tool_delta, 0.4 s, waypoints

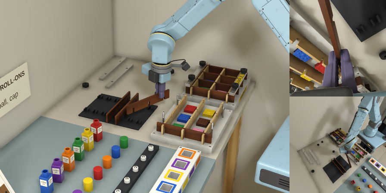R 58 767 1420, -1 100 0, -64 -1 77, 5. Camera 855, 0 48 88, 100 -1 0

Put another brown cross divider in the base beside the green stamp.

R484408496500499565495
